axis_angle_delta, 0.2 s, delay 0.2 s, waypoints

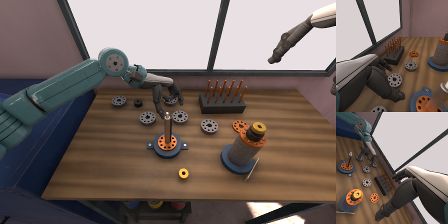R 437 -245 1124, 0 0 -100, 91 42 0, 96, tips 15 -12 123, 21 106 124, 4 106 125. L 533 -7 928, -36 -37 -85, -73 69 1, 48, tips 15 -4 125, 15 -90 125, 7 -44 74. Base. Head 1 46. Camera 189 1 1267, 69 1 -72, 2 -100 0

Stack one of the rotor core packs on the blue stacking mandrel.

right position: 0.0 0.0 0.0; rotation: -0.91 -0.32 0.24 0.3; thumb: 0.0 0.0 0.0
left position: 2.0 -2.8 -1.8; rotation: 0.04 -0.08 1.00 13.3; gripper: 4.8; thumb: 0.0 0.0 0.0; index: 0.0 -0.1 0.0; middle: 0.0 0.0 -0.1
base: -0.1 0.0 0.0
